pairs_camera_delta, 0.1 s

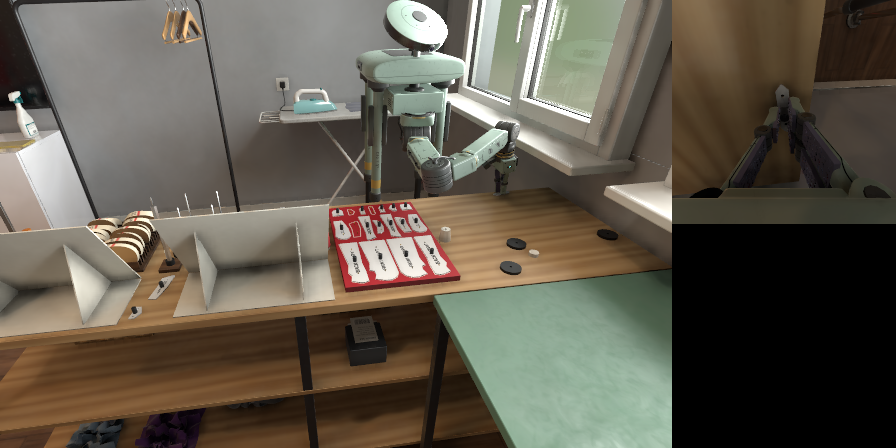R 665 -141 1498, 19 79 58, -11 -57 81, 10. Base. Camera 666, -4 -87 -49

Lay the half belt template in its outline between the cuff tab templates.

position x=-24 y=-23 z=-29 rotation rx=+0.2 ry=+0.8 rz=+0.7 grip=-9 | base forward=+0 left=+0 turn_left=+0.0
